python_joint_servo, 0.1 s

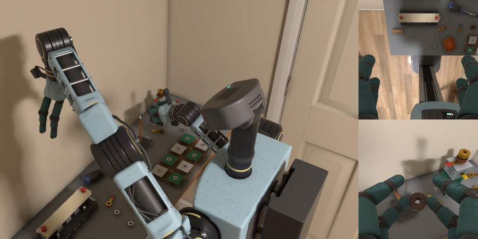R joints 1 18 8 124 -1 -70 111, 546 -381 180, 81 -31 -50, -35 -94 0, 37, tips 19 -26 131, 19 27 131, -19 19 133, -19 -21 133. L joints 144 2 -138 39 -26 111 -65, 505 119 514, 0 0 -100, 0 -100 0, 112, tips 19 66 131, 19 -66 131, -19 -66 131, -19 66 131. Torso joints 705. Base. Camera -214 786 1302, 38 -67 -64, -86 -51 3
right.servo_j([0.020, 0.308, 0.139, 2.169, -0.025, -1.221, 1.939])
right.gripper.move(0.037)
right.move_thumb(0.019, -0.026, 0.131)
right.move_index(0.019, 0.027, 0.131)
right.move_middle(-0.019, 0.019, 0.133)
right.move_ring(-0.019, -0.021, 0.133)
left.servo_j([2.512, 0.030, -2.413, 0.684, -0.456, 1.936, -1.132])
left.gripper.move(0.112)
left.move_thumb(0.019, 0.066, 0.131)
left.move_index(0.019, -0.066, 0.131)
left.move_middle(-0.019, -0.066, 0.131)
left.move_ring(-0.019, 0.066, 0.131)
torso.move(0.705)
base.move(0.000, 0.000, 0.000)

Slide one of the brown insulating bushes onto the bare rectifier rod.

right.servo_j([0.092, 0.334, 0.085, 2.165, 0.093, -1.245, 1.869])
right.gripper.move(0.036)
right.move_index(0.019, 0.026, 0.131)
right.move_middle(-0.019, 0.011, 0.130)
right.move_ring(-0.019, -0.013, 0.131)
left.servo_j([2.512, 0.029, -2.413, 0.681, -0.455, 1.938, -1.132])
